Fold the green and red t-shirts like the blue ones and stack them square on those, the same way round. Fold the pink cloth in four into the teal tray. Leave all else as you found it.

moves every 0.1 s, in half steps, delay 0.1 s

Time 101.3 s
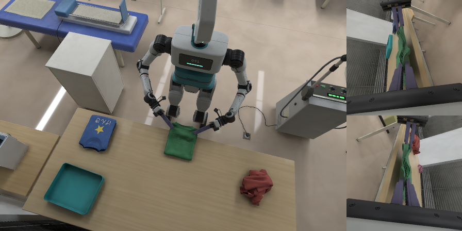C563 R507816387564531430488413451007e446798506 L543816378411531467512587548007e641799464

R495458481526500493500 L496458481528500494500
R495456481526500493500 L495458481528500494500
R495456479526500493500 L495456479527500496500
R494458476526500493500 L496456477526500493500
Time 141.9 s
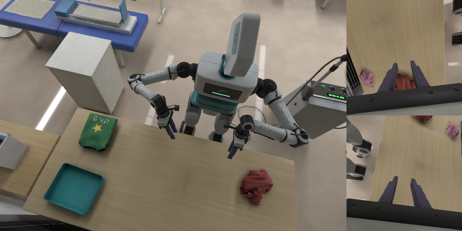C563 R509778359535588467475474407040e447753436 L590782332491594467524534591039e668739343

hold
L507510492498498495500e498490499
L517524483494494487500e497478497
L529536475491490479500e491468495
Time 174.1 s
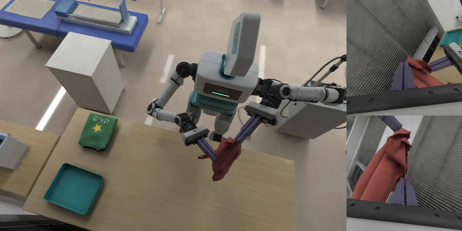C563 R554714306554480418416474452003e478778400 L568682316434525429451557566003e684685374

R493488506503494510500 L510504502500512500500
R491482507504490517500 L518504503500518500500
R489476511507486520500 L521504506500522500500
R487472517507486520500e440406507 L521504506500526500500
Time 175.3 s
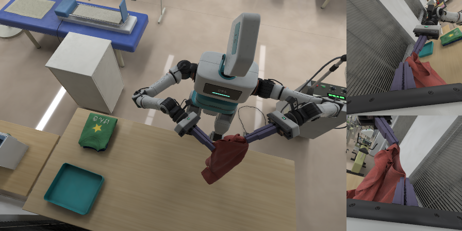C563 R549699316574517435448454428003e461738398 L578684319408525469488557581003e697708370

R501470530507486520500 L512502509498526499500
R502470535507488522500 L512502509498526499500
R505468538507486522500 L512502509500526500500
R505470538507486522500 L512502507500526500500
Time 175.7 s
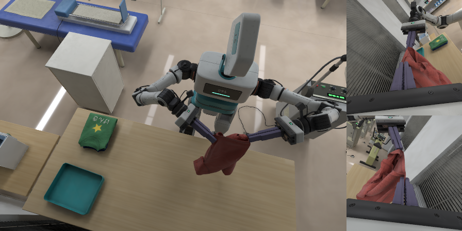C563 R550692323577532444464450421003e464726394 L581685321404525487504558582003e695711366

R506470539507486520500 L510502506500524500500
R506476534504490517500 L506502507500520500500e486496486
R505482526502492511500 L504502506500514500500
R501490513502496505500 L503500503500508500500
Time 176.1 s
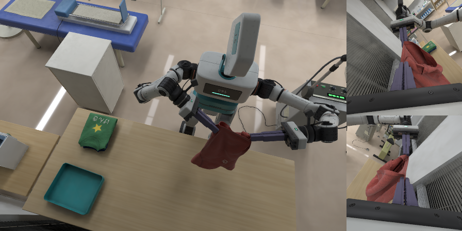C563 R551686331576545453478450417003e468717392 L583685322403525503517558580003e693712364

hold
hold
hold
hold
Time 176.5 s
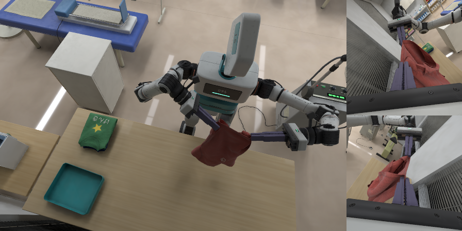C563 R551685332576546454480450416003e468716392 L584685323403525505519558580003e692712363

hold
hold
hold
hold
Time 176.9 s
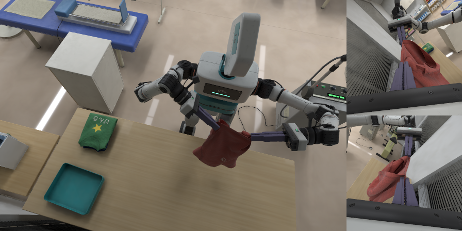C563 R551685332576546454479450416003e468716392 L583685323403525505519558580003e692712363

hold
hold
hold
hold
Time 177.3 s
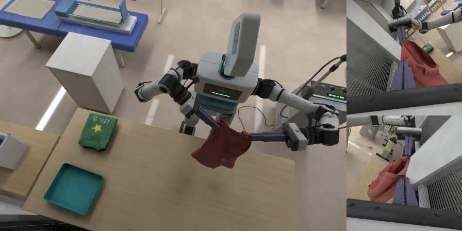C563 R551685332576546454479450416003e468716392 L583685323403525505519558580003e692712363

hold
hold
hold
hold
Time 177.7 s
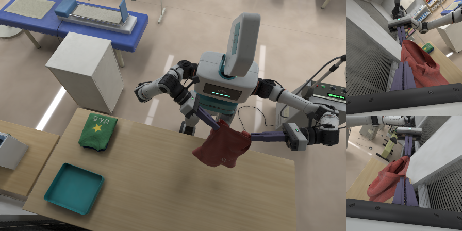C563 R551685332576546454479450416003e468716392 L584685323403525505519558580003e692712363

hold
hold
hold
hold
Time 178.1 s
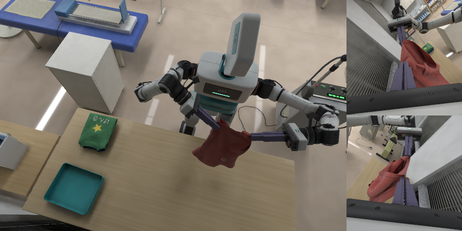C563 R551685332576546454479450416003e468716392 L584685323403525505519558580003e692712363

hold
hold
hold
hold
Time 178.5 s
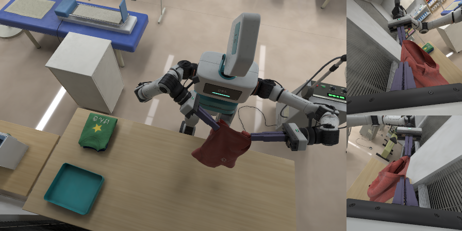C563 R551685332576546454479450416003e468716392 L584685323403525505519558580003e692712363

hold
hold
hold
hold
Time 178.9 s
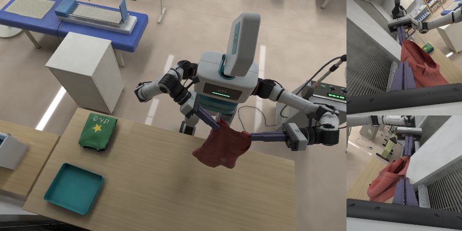C563 R551685332576546454479450416003e468716392 L583685323403525505519558580003e692712363

hold
hold
hold
hold
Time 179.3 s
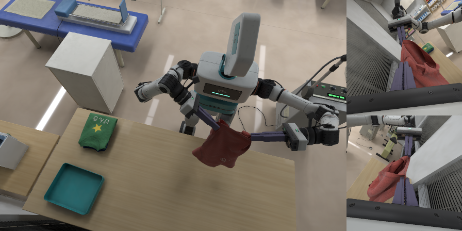C563 R551685332576546454479450416003e468716392 L583685323403525505519558580003e692712363

hold
hold
hold
hold
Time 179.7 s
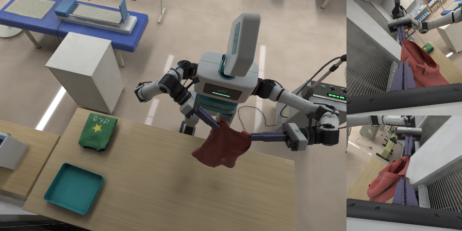C563 R551685332576546454479450416003e468716392 L583685323403525505519558580003e692712363

hold
hold
hold
hold
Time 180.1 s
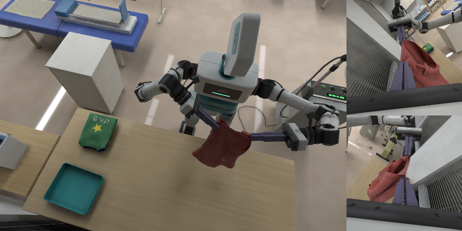C563 R551685332576546454479450416003e468716392 L583685323403525505519558580003e692712363

hold
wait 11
L500500500499500497510
L500500500499500497506
L500502500500500500500
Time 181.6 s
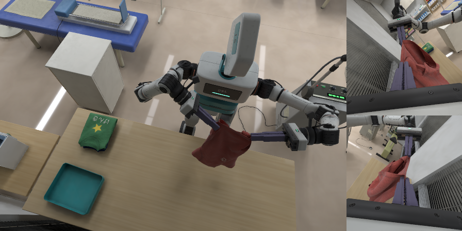C563 R551685332576546454479450416003e468716392 L583685323403526505519558579003e692711363

L500502500
hold
hold
L500500500500500500513
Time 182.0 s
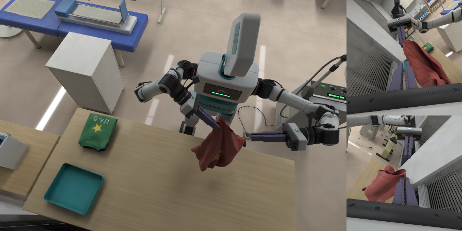C563 R551685332576546454479450416003e468716392 L584685323403525505519558579007e692711363

hold
hold
hold
L502500501500500500513
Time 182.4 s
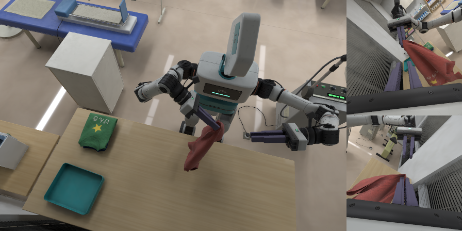C563 R551685332576546454479450416003e468716392 L584685323403525505519558579020e692711363

L504498500
L506498500500500500509
L511496500
L529492498500500500505
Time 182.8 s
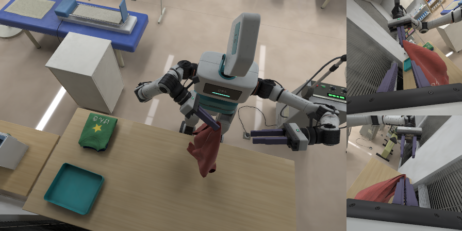C563 R551685332576546454479450416003e468716392 L585685323403525505519558579042e693712364

L555486497
L563484497500500500503
L552486499
L532494500497502501500
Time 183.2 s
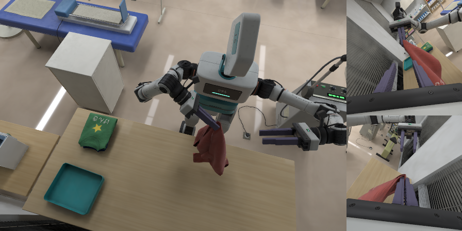C563 R551685332576546454479450416003e468716392 L596682322403525505519558579050e695713366

L518502503
L512508502497502503500
L507514503497502503500
L507520503497502503500
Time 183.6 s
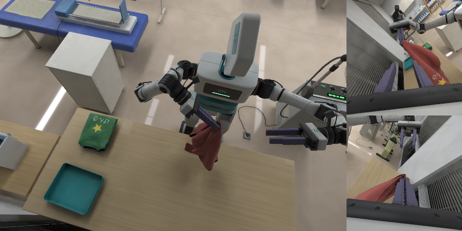C563 R551685332576546454479450416003e468716392 L600683322403523506519560578050e697715368

L506524502497504503500
L506530502497504503500
L506536502496502505500
L506542502
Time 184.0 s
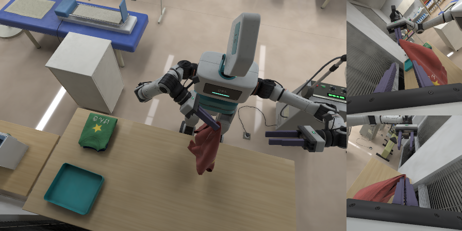C563 R551685332576546454479450416003e468716392 L601689323403521507519562576050e700719370

L507548503497502503500
L505554504497504503500
L504558501497502503500
L504562501497502503500e517516524
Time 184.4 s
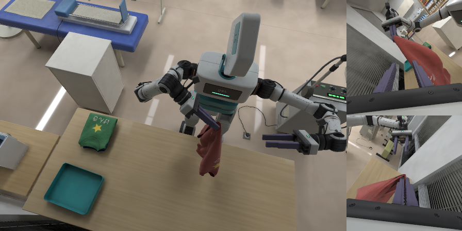C563 R551685332576546454479450416003e468716392 L602700323402518508518565574050e704725374

L504570501497502503500
L503574503497504503500
L504582501497504503500
L502588501497502503500
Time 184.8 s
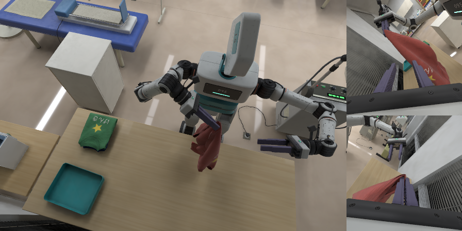C563 R551685332576546454479450416003e468716392 L603715324402516510518567572050e707729379

L501592503497502503500
L501598503497502503500
L502604501497502503500
L502596501497502501500
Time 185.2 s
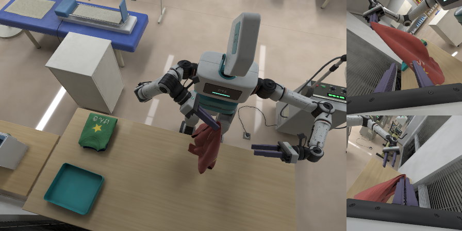C563 R551685332576546454479450416003e468716392 L603736324401513511517569570050e708733381

L500578500497502501500
L500548500
L500522500
hold
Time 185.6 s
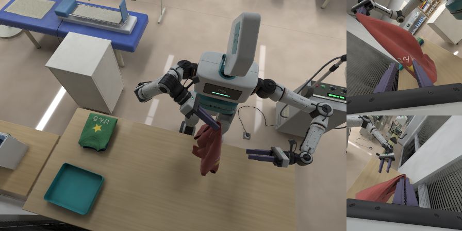C563 R551685332576546454479450416003e468716392 L603750324401512511516571569050e708735381

hold
hold
hold
hold
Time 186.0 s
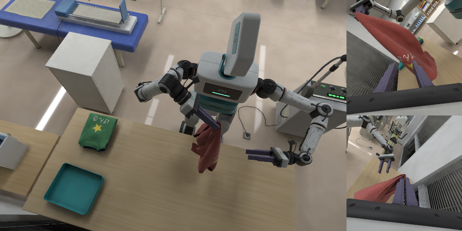C563 R551685332576546454479450416003e468716392 L603751324401512511517571569050e708734381

hold
hold
hold
hold
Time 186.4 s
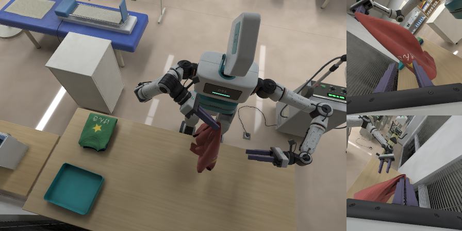C563 R551685332576546454479450416003e468716392 L603751324401512511517571569050e708734381

hold
hold
hold
hold
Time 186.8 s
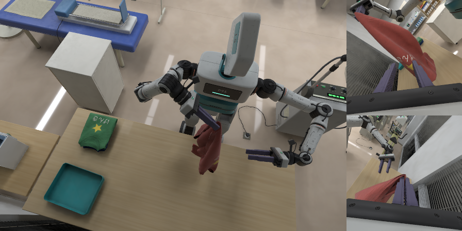C563 R551685332576546454479450416003e468716392 L603750324401512511517571569050e708734381

hold
hold
hold
hold
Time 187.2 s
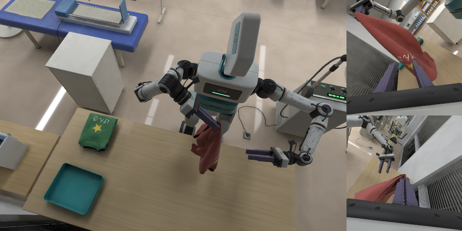C563 R551685332576546454479450416003e468716392 L603750324401512511517571569050e708734381

hold
hold
hold
hold
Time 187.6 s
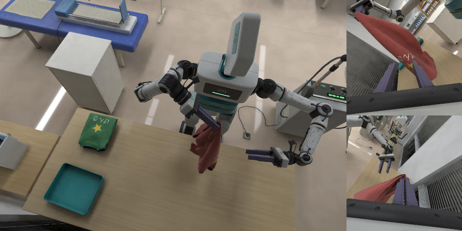C563 R551685332576546454479450416003e468716392 L603750324401512511517571569050e708734381

hold
hold
hold
hold
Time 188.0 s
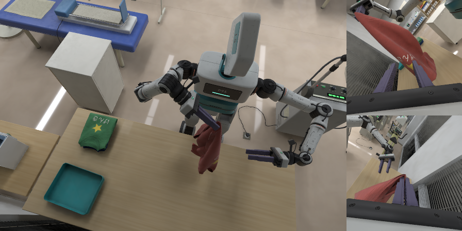C563 R551685332576546454479450416003e468716392 L603750324401512511517571569050e708734381

hold
hold
hold
hold
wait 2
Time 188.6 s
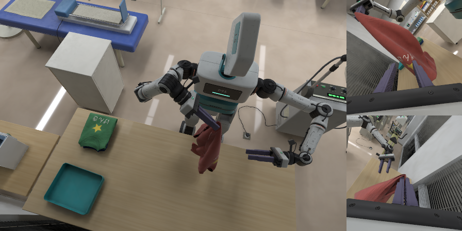C563 R551685332576546454479450416003e468716392 L603750324401512511517571569050e708734381

hold
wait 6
R497498497501506498500 L498500499502498501500
R494498493500512496500 L494500498504496501500
R489498489500518494500 L492502499508494501500
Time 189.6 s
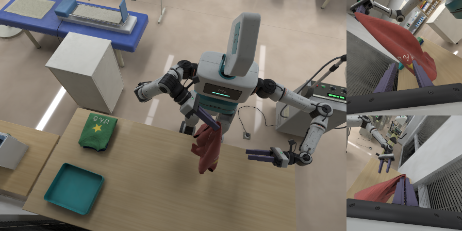C563 R550685331575545452476450416003e467716393 L603751324401512511516570570050e708734381

R485498483501522492500 L489502500512494502500
R483496483502524490500 L489502500513492505500
R483498483502526490500 L490502498511492504500
R483498483502526490500 L490502498512492502500
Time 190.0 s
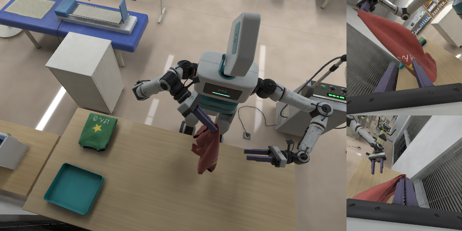C563 R547685328569541440460453421003e464716396 L601751324401509506510564576050e709735382

R485496483502526490500 L488502498512492502500
R484496485502526490500 L488502498511492504500
R482496485501526492500 L489504500511492504500
R482496485499526491500 L489504500514492503500
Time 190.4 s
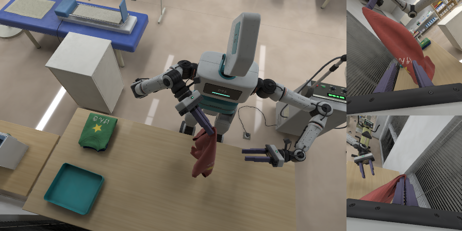C563 R544684324559537428442458431003e462715399 L598751323400506501504558582050e709735383

R482498485500526489500 L490502498514492503500
R482498485502524490500 L490502498512492502500
R482498485502524490500 L490502498512492502500
R482498485501526492500 L490502498511492504500
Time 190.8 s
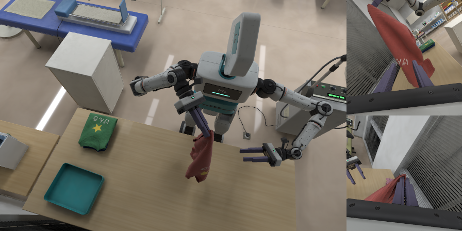C563 R540684321547534418427463443003e461714400 L596752323400504495498549587050e709735384

R482498485501526492500 L489502500511492504500
R483498487502526490500 L490504498512492502500
R482498487502526490500 L490504498512492502497
R480498486501526492500 L490502498511492504500
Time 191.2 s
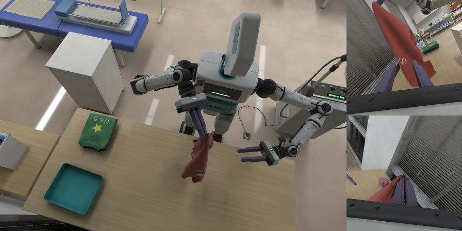C563 R536683318532532411414469458003e463711400 L593753323401502489491541591050e710735385

R480500486501526492500 L488502498511492504500
R482498487502526490500 L488502498512492502500
R483498487502526490500 L489502500512492502500
R481498488499526491500 L492502499511492504500
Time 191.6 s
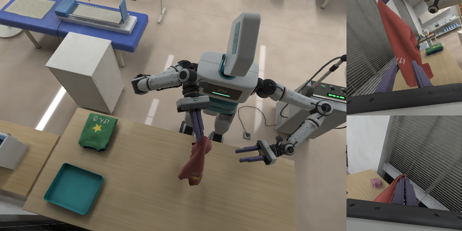C563 R532683314516532407406476476003e466707398 L591753323401501484485533593047e710735385

R481498488499526491500 L490502498511492504500
R481500488502526490500 L488502498512492502500
R481498488502526490500 L490504498514492503500
R481500488501526492500 L490504498513492505500
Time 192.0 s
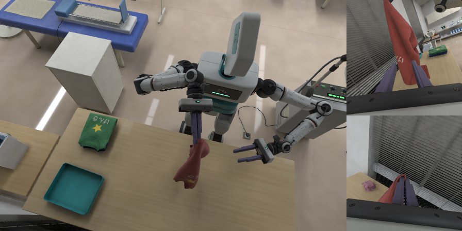C563 R528683312500532405402483494003e470704396 L589754322403500478478524595047e710736385

R483500489501524492500 L489502500511492504500
R481500488502526490500 L490502498512492502500
R480500490502526490500 L490504498512492502500
R482498491501526492500 L490504498511492504500
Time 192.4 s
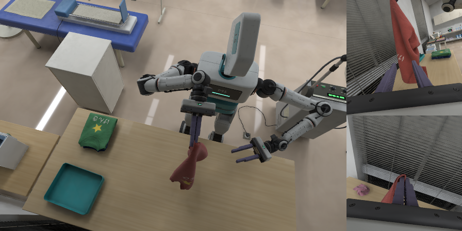C563 R523683309484533407401490513003e475700393 L586754322404499471472514595047e710736384

R482498491499526491500 L490504498511492504500
R483500489500526489500 L490502498512494502500
R482500491502524490500 L490504498512494502500
R485500494500520494500e520480499 L492504499509494504500
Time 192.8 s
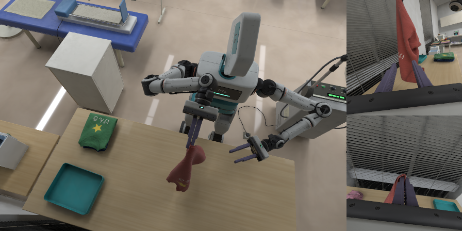C563 R519683307468536413406498534003e481697390 L584755321406500466466503594047e709737383

R489500496500514496500e513480505 L496502500506494502500
R494500498501508498500 L497500501e501494496
hold
L500498500500500500500
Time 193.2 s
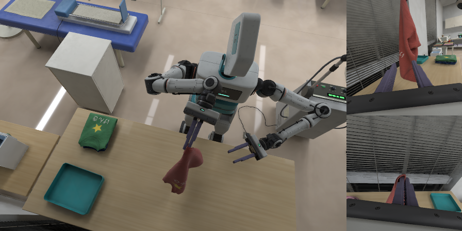C563 R518683306462537415409500541003e483694390 L583756321407500463463501593047e709737383

hold
L500500500
hold
hold
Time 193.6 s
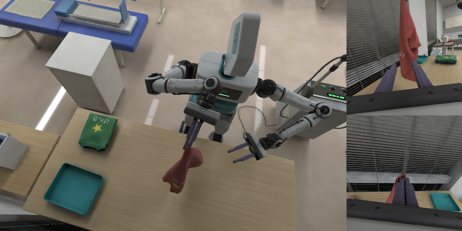C563 R518683306462537415409500541003e483694390 L583756321407500463463500593047e709737383

hold
hold
hold
hold
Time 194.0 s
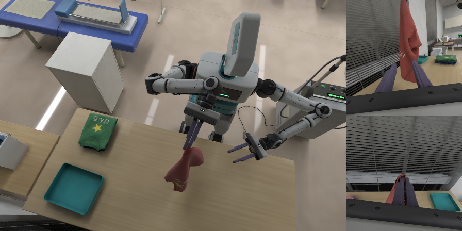C563 R518683306462537415409500541003e483694390 L583756321407500463463500593047e709737383

hold
hold
hold
hold
